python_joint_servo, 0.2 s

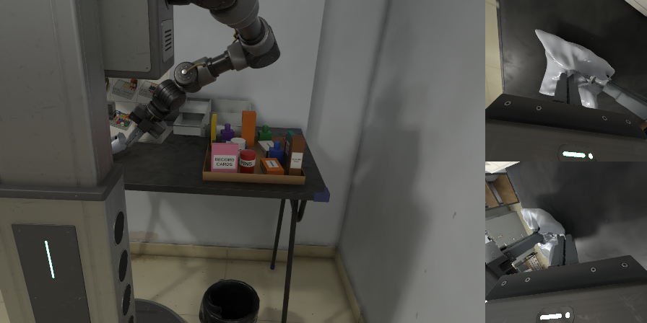R joints 66 24 -112 104 -24 -12 -30, 386 12 772, -4 65 -76, 5 -76 -65, 2. L joints 76 14 -113 111 -69 -21 10, 378 104 778, 0 -1 -100, 7 -100 1, 2. Torso joints 760. Base. Camera -674 -302 1193, 91 -5 -41, -2 -100 6
right.servo_j([1.149, 0.411, -1.956, 1.818, -0.420, -0.218, -0.531])
right.gripper.move(0.002)
left.servo_j([1.333, 0.236, -1.974, 1.932, -1.205, -0.373, 0.172])
left.gripper.move(0.002)
torso.move(0.760)
base.move(0.000, 0.000, 0.000)

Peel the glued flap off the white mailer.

right.servo_j([1.153, 0.426, -1.959, 1.824, -0.425, -0.214, -0.536])
right.gripper.move(0.000)
left.servo_j([1.335, 0.235, -1.978, 1.932, -1.214, -0.369, 0.176])
left.gripper.move(0.000)
